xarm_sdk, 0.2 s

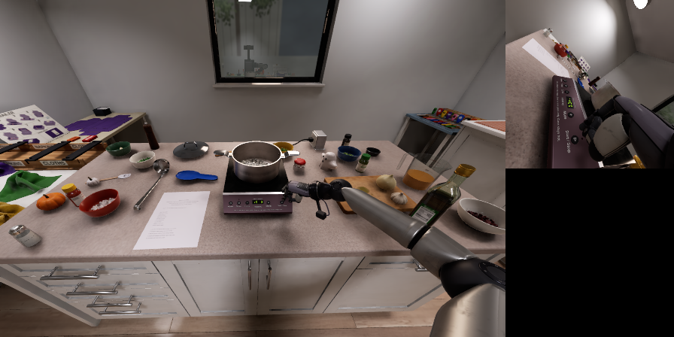R 583 -178 993, 26 35 -90, 55 71 43, 0, tips 18 37 68, 15 39 104, 5 37 63, -8 34 56. Base. Head -6 35. Camera 138 -11 1465, 81 -8 -58, -10 -99 0
arm.set_servo_cartesian([582.8, -178.2, 993.1, 154.3, -0.1, 142.4])
arm.set_gripper_position(0)
arm.move_thumb(17.9, 36.9, 67.6)
arm.move_index(14.7, 39.4, 104.4)
arm.move_middle(4.9, 36.9, 62.7)
arm.move_ring(-8.3, 33.9, 55.7)
base.move(0.0, 0.0, 0.0)
head.move(-5.7, 35.4)

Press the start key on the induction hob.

arm.set_servo_cartesian([596.4, -177.5, 971.0, 154.2, -0.2, 142.9])
arm.move_thumb(17.9, 37.1, 68.4)
arm.move_index(14.5, 40.4, 105.0)
arm.move_middle(4.9, 36.8, 62.6)
arm.move_ring(-8.3, 33.9, 55.6)
